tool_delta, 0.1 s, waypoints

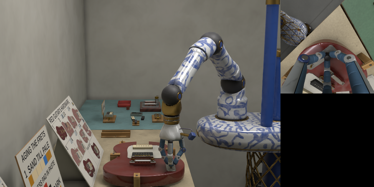R 112 523 1401, 0 100 0, -94 1 -34, 14, tips 0 -14 146, 13 7 147, -14 8 147. Base. Camera 600, 0 19 98, 100 1 0

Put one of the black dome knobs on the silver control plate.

R500500504500500501486t500509496i489494494m512494494 B500500500
